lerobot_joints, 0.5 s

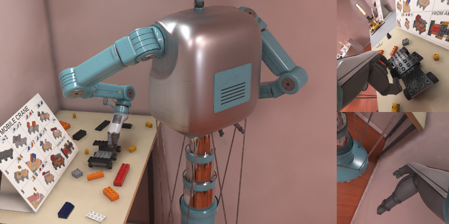R joints -50 14 -4 123 -2 -52 -10, 93 -275 -11, -28 -30 -91, 87 33 -38, 96, tips 15 -12 123, 21 106 124, 4 106 125. L joints 54 44 -103 112 -117 99 34, 223 281 59, 5 4 -100, 69 -72 1, 16, tips 18 -25 107, 18 -66 108, 6 -45 63. Torso joints 436. Base. Camera -1142 999 982, 72 -53 -45, -59 -80 -1
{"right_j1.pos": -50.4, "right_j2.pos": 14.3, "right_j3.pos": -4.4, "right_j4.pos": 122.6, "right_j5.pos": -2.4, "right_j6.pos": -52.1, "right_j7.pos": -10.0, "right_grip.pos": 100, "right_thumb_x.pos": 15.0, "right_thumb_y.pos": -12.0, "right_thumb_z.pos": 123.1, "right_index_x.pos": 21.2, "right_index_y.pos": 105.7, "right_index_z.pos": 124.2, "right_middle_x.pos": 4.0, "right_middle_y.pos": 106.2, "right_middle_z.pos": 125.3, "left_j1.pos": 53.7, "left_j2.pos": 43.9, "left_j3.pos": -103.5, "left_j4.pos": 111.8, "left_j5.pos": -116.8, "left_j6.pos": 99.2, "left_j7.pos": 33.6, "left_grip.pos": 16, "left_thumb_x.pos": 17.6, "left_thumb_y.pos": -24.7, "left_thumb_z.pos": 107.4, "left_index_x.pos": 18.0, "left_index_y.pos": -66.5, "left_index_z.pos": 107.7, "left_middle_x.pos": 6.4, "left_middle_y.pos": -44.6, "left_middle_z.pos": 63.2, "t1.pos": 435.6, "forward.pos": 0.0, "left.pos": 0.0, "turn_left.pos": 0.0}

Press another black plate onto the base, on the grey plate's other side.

{"right_j1.pos": -50.4, "right_j2.pos": 14.3, "right_j3.pos": -4.4, "right_j4.pos": 122.6, "right_j5.pos": -2.4, "right_j6.pos": -52.2, "right_j7.pos": -10.0, "right_grip.pos": 100, "right_thumb_x.pos": 15.0, "right_thumb_y.pos": -11.9, "right_thumb_z.pos": 123.1, "right_index_x.pos": 21.2, "right_index_y.pos": 105.6, "right_index_z.pos": 124.3, "right_middle_x.pos": 4.0, "right_middle_y.pos": 106.1, "right_middle_z.pos": 125.3, "left_j1.pos": 52.6, "left_j2.pos": 43.4, "left_j3.pos": -104.5, "left_j4.pos": 111.4, "left_j5.pos": -119.1, "left_j6.pos": 98.2, "left_j7.pos": 34.2, "left_grip.pos": 0, "left_thumb_x.pos": 18.4, "left_thumb_y.pos": -39.1, "left_thumb_z.pos": 101.3, "left_index_x.pos": 20.3, "left_index_y.pos": -52.5, "left_index_z.pos": 101.2, "left_middle_x.pos": 6.4, "left_middle_y.pos": -44.1, "left_middle_z.pos": 63.8, "t1.pos": 435.6, "forward.pos": 0.0, "left.pos": 0.0, "turn_left.pos": 0.0}
